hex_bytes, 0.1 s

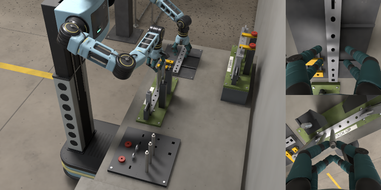R 69 1151 1459, 0 100 -3, -70 -2 -71, 8, tips 19 -13 129, 19 11 130, -19 4 128, -19 -5 128. L 242 1269 1757, 0 100 0, 95 0 -32, 50, tips 18 33 131, 19 -33 131, -19 -33 131, -19 33 131. Base. Camera 1319, 0 68 73, 100 0 0

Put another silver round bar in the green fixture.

7FE7FB830800800800FFF8008008008008008008008008008008008008008008008008008008D6800800800800800800800800800800800800800800800
